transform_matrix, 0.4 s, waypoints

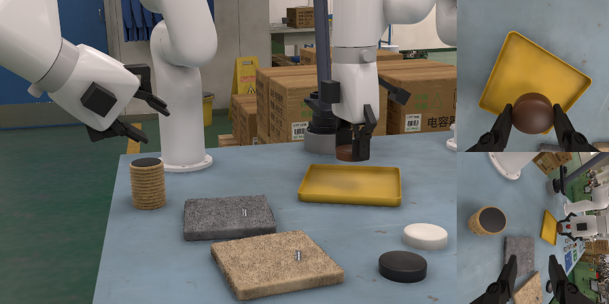R 384 -378 174, -42 69 -59, 0 66 76, 48. L 282 -19 85, 0 0 -100, 98 18 0, 59. Camera 1258 -300 354, -96 5 -27, 7 100 -4
right matrix: -0.908 0.002 -0.418 0.384 -0.315 0.655 0.687 -0.378 0.275 0.756 -0.594 0.174; gripper: 0.048
left matrix: -0.185 0.983 0.000 0.282 0.983 0.185 -0.002 -0.019 -0.002 0.000 -1.000 0.085; gripper: 0.059

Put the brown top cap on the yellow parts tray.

right matrix: -0.908 0.002 -0.418 0.384 -0.315 0.654 0.688 -0.378 0.275 0.756 -0.594 0.174
left matrix: -0.185 0.983 0.000 0.282 0.983 0.185 -0.002 -0.019 -0.002 0.000 -1.000 0.055; gripper: 0.044
